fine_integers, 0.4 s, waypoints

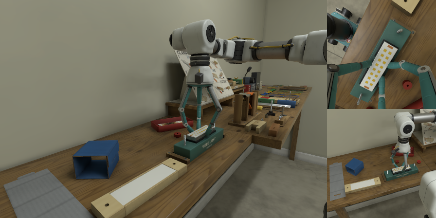R 387 46 55, -1 2 -100, 100 2 -1, 36, tips 0 -31 199, 19 11 198, -17 11 198. Camera 90 526 256, 67 -71 -22, -73 -68 -3
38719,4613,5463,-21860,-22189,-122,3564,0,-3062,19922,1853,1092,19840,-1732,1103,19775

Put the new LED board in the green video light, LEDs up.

38605,4692,5375,-22028,-22570,-1023,2056,0,-1371,19527,1932,288,19739,-1723,114,19657
